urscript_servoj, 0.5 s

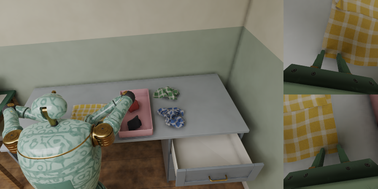R joints 105 28 -119 137 78 -96 147, 390 -113 16, 38 -1 -93, -1 -100 1, 39. L joints 102 36 -116 138 75 -93 133, 401 130 16, 38 -3 -93, -9 -100 0, 39. Torso joints 232. Base. Camera -579 -474 1179, 75 1 -66, -4 -100 -7
servoj([1.8361, 0.4972, -2.0802, 2.3988, 1.3676, -1.6694, 2.5609]) # right
rq_move(165) # right
servoj([1.7853, 0.6349, -2.0330, 2.4063, 1.3045, -1.6227, 2.3255]) # left
rq_move(164) # left
set_torso([0.232])
set_base([0.000, 0.000, 0.0000])

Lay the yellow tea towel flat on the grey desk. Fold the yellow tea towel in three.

servoj([1.8331, 0.4781, -2.0776, 2.3814, 1.3800, -1.6697, 2.5604]) # right
rq_move(190) # right
servoj([1.7810, 0.6217, -2.0308, 2.3988, 1.3047, -1.6248, 2.3327]) # left
rq_move(189) # left
set_base([0.000, 0.000, 0.0001])
